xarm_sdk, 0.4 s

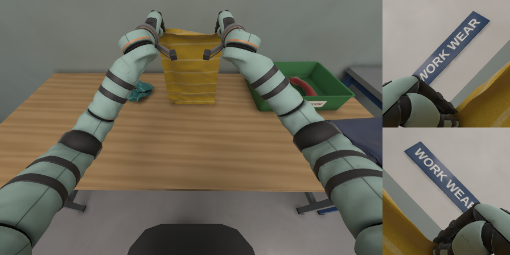R 727 -94 352, 80 6 -59, 59 4 81, 0, tips 13 32 105, 18 41 105, 6 41 106. L 727 101 351, 80 -6 -59, -59 4 -81, 0, tips 12 -33 105, 18 -43 106, 4 -41 104. Base. Head 0 43. Camera 159 0 540, 62 0 -79, 0 -100 0
right.set_servo_cartesian([727.4, -94.4, 351.8, 126.2, -0.2, 94.4])
right.set_gripper_position(0)
right.move_thumb(12.8, 31.6, 105.3)
right.move_index(18.5, 40.9, 105.1)
right.move_middle(5.6, 40.8, 105.7)
left.set_servo_cartesian([727.4, 101.0, 350.6, -126.4, -0.2, -94.2])
left.set_gripper_position(0)
left.move_thumb(12.3, -33.0, 105.4)
left.move_index(17.9, -43.0, 105.8)
left.move_middle(3.6, -40.7, 104.3)
base.move(0.0, 0.0, 0.0)
head.move(0.0, 43.1)

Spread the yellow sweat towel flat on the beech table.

right.set_servo_cartesian([719.7, -94.6, 356.9, 125.7, -0.1, 94.4])
right.set_gripper_position(6)
right.move_thumb(16.3, 59.6, 91.7)
right.move_index(15.4, 23.4, 95.9)
right.move_middle(4.0, 31.0, 100.1)
left.set_servo_cartesian([719.6, 100.8, 355.7, -125.9, -0.1, -94.2])
left.move_thumb(15.7, -61.7, 91.8)
left.move_index(15.7, -24.9, 97.0)
left.move_middle(4.1, -34.1, 100.4)
base.move(-73.3, 2.6, 0.1)
